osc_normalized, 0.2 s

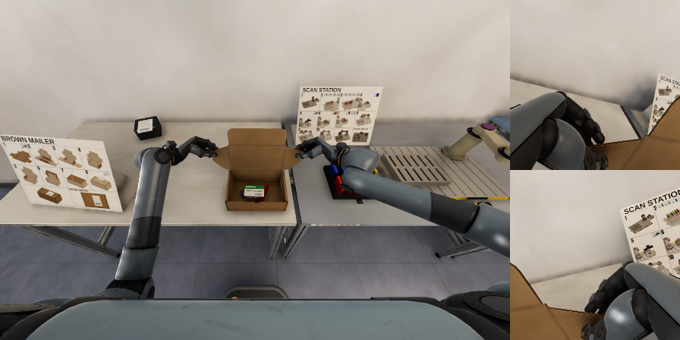R 598 -172 194, 12 84 -53, 99 -14 0, 10, tips 17 33 124, 25 60 125, 6 59 125, -14 59 121. L 598 164 197, 11 -84 -53, -99 -13 0, 9, tips 17 -35 124, 25 -62 125, 6 -59 125, -14 -60 121. Base. Head 0 51. Camera 126 0 672, 63 0 -78, 0 -100 0

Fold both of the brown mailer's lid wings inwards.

[0.001, 0.008, -0.011, 0.000, 0.000, 0.000, 0.99, 0.000, 0.021, 0.000, -0.008, -0.025, 0.001, 0.000, -0.019, 0.000, 0.002, -0.019, 0.000, 0.003, -0.005, -0.008, 0.000, 0.000, 0.000, 1.00, 0.000, -0.018, 0.000, -0.001, 0.021, 0.000, 0.000, 0.019, 0.000, 0.002, 0.019, 0.000, 0.000, 0.000, 0.000, 0.000, 0.000]
